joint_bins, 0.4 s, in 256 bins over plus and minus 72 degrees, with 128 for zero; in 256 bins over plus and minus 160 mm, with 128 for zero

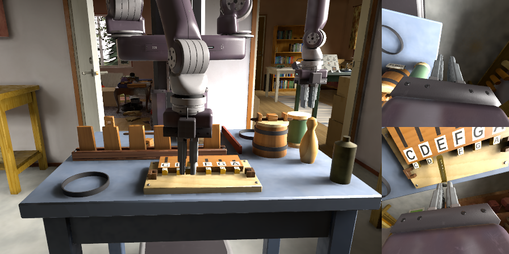R joints -19 71 10 65 -2 34 30, 524 -28 63, 0 -2 -100, 17 99 -2, 11. L joints 71 24 51 105 -20 0 -54, 149 441 110, 0 1 -100, 6 100 1, 16. Torso joints 794. Base. Camera 1037 -78 299, -96 10 -28, 11 99 -1

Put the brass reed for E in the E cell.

126 132 126 122 129 131 122 0 128 128 128 128 128 128 128 43 128 128 128 128
